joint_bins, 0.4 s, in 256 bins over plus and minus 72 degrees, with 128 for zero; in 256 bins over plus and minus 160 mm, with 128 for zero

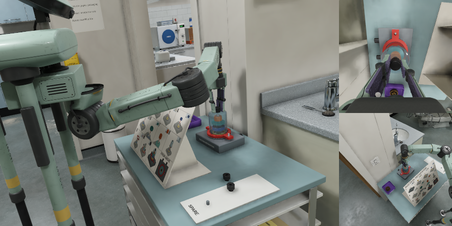R joints 27 103 -81 91 -77 99 -42, 732 178 167, 0 0 -100, -95 -30 0, 24. Torso joints 607. Base. Camera 370 -918 547, 13 94 -32, 98 -18 -12

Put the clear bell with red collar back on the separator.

128 128 128 128 128 128 128 82 128 128 128 128
